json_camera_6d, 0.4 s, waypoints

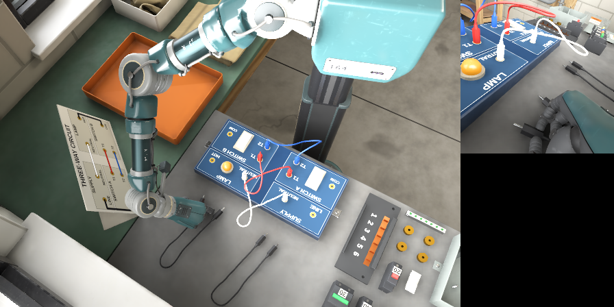R -88 160 1167, 18 11 98, 94 29 -20, 1, tips 18 35 106, 19 57 107, 6 45 63, -10 43 56, -22 42 51. Base. Camera 1113, -5 -43 -90
{"arm": {"position": [-0.088, 0.160, 1.167], "rotation": [0.307, -0.950, 0.053, 0.935, 0.290, -0.203], "gripper": 0.001, "thumb": [0.018, 0.035, 0.106], "index": [0.019, 0.057, 0.107], "middle": [0.006, 0.045, 0.063], "ring": [-0.010, 0.043, 0.056], "little": [-0.022, 0.042, 0.051]}, "base": [0.000, 0.000, 0.000]}

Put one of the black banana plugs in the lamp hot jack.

{"arm": {"position": [-0.089, 0.121, 1.114], "rotation": [0.320, -0.942, 0.101, 0.934, 0.295, -0.200], "gripper": 0.000, "thumb": [0.020, 0.046, 0.099], "index": [0.021, 0.047, 0.102], "middle": [0.006, 0.045, 0.062], "ring": [-0.010, 0.044, 0.055], "little": [-0.021, 0.041, 0.051]}, "base": [0.000, 0.000, 0.000]}
